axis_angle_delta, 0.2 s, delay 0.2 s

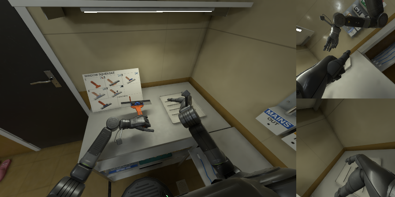R 482 -309 1018, 88 23 -42, 26 -97 0, 96, tips 15 -9 124, 24 103 125, 6 103 126, -10 40 66, -21 39 60. L 404 -108 860, 2 -61 -79, 5 79 -61, 0, tips 69 -93 79, 22 -43 72, 5 -38 68, -11 -38 68, -29 -46 77. Base. Head -14 42. Camera 78 -22 1434, 71 -18 -68, -25 -97 0

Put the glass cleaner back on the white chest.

right position: 0.0 -0.1 0.0; thumb: 0.0 0.0 0.0; index: 0.0 0.0 0.0; middle: 0.0 0.0 0.0; ring: 0.0 0.0 0.0; little: -0.1 0.0 0.0
left position: -0.6 -5.4 -4.0; rotation: 0.12 0.79 -0.60 5.7; thumb: -0.4 -0.3 0.0; index: 0.1 0.0 -0.4; middle: 0.0 -0.2 -0.6; ring: 0.0 -0.1 -0.4; little: 0.0 0.0 -0.2
base: 0.0 0.0 0.0
